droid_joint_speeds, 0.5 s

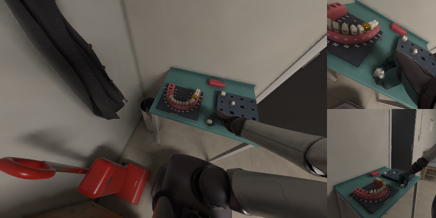R joints -96 -18 -105 140 71 4 -82, 394 13 819, -1 25 -97, 100 4 0, 16, tips 15 24 124, 15 68 126, 6 43 74, -10 40 66, -21 39 59. Torso joints 543. Base. Camera 8 177 1416, 52 19 -83, 34 -94 0

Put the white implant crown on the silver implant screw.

[-0.16, 0.25, -0.23, -0.02, 0.20, 0.25, -0.10, 1.00, 0.005, 0.037, -0.012, 0.007, -0.037, -0.013, 0.000, 0.000, -0.006, 0.000, 0.001, -0.006, 0.001, -0.001, -0.006, 0.000, 0.000, 0.000, 0.000]
